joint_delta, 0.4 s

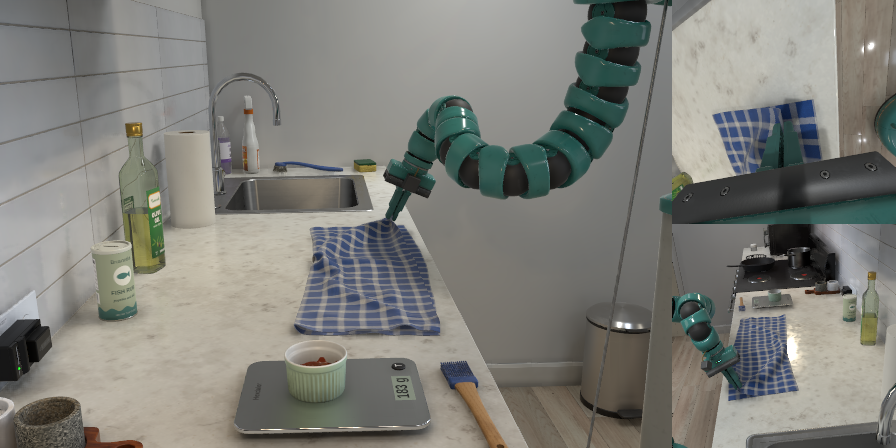R joints 96 6 -32 33 -55 -38 3, 151 -664 951, 23 -36 -91, -69 59 -41, 3. Torso joints 781. Camera 1352 334 1327, -69 -68 -25, -70 72 -2

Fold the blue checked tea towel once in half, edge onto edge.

R521494499495516507496497
